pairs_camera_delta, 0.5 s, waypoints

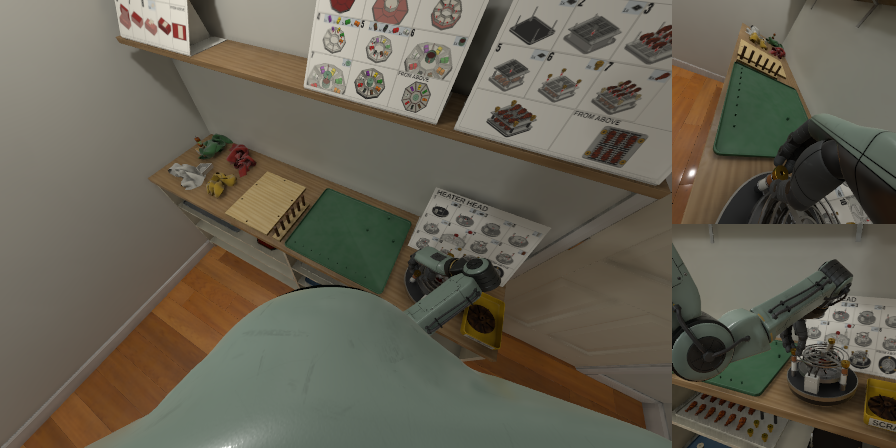R 307 181 838, 0 56 83, -49 -72 49, 19, tips 20 34 149, 31 72 150, 8 73 150, -13 48 80. Base. Camera 1807, 0 -56 -83

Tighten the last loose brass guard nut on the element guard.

position x=+1 y=+1 z=+0 rotation rx=-0.2 ry=+24.3 rz=+35.2 grip=-18 thumb thumb_x=+2 thumb_y=+13 thumb_z=-3 index index_x=-1 index_y=-6 index_z=-2 middle middle_x=-1 middle_y=-8 middle_z=-3 ring ring_x=+0 ring_y=+0 ring_z=-7 | base forward=+0 left=+0 turn_left=+0.0
